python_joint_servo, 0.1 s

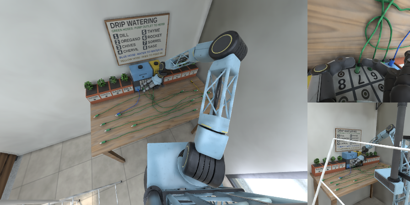R joints 23 53 43 98 -19 36 -93, 754 188 836, 1 38 -93, -41 84 34, 17, tips 0 -22 158, 30 124 157, 0 18 160, -30 125 157. Torso joints 463. Base. Head -2 54. Camera 14 202 1605, 59 -2 -81, -3 -100 0
arm.servo_j([0.401, 0.933, 0.756, 1.707, -0.339, 0.635, -1.629])
arm.gripper.move(0.017)
arm.move_thumb(0.000, -0.022, 0.158)
arm.move_index(0.030, 0.124, 0.157)
arm.move_middle(0.000, 0.018, 0.160)
arm.move_ring(-0.030, 0.125, 0.157)
torso.move(0.463)
base.move(0.000, 0.000, 0.000)
head.move(-0.028, 0.938)

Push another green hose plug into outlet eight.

arm.servo_j([0.457, 0.873, 0.765, 1.807, -0.321, 0.587, -1.610])
arm.gripper.move(0.016)
arm.move_thumb(0.000, -0.021, 0.158)
arm.move_ring(-0.030, 0.124, 0.157)
base.move(0.000, 0.000, -0.001)
